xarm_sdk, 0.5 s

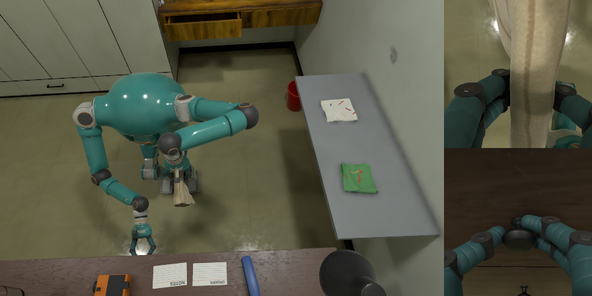R 669 12 664, 92 7 -38, 7 -100 -1, 20, tips 0 -21 144, 12 11 145, -12 21 146. L 417 222 952, 1 -1 -100, 6 -100 1, 15, tips 0 33 145, 12 1 146, -12 0 146. Base. Camera 845 416 1840, -53 -3 -85, 1 100 -5
right.set_servo_cartesian([669.2, 11.8, 663.6, -178.5, -67.8, 2.4])
right.set_gripper_position(137)
right.move_thumb(0.0, -21.1, 144.4)
right.move_index(11.5, 11.3, 145.3)
right.move_middle(-11.5, 21.3, 145.9)
left.set_servo_cartesian([416.7, 222.4, 952.3, 179.7, -0.4, 3.5])
left.set_gripper_position(101)
left.move_thumb(0.0, 32.5, 144.9)
left.move_index(11.5, 1.2, 146.0)
left.move_middle(-11.5, -0.3, 146.3)
base.move(0.0, 0.0, 0.0)

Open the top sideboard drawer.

right.set_servo_cartesian([657.1, 10.6, 663.9, -178.7, -67.9, 2.6])
right.set_gripper_position(37)
right.move_thumb(0.0, 4.6, 131.6)
right.move_index(11.5, -6.6, 137.3)
right.move_middle(-11.5, -0.7, 137.9)
left.set_servo_cartesian([416.2, 222.1, 953.1, 179.6, -0.4, 3.5])
left.set_gripper_position(3)
left.move_thumb(0.0, 23.4, 143.2)
left.move_index(11.5, 7.7, 142.8)
left.move_middle(-11.5, 7.3, 142.9)
base.move(0.0, 0.1, 0.0)
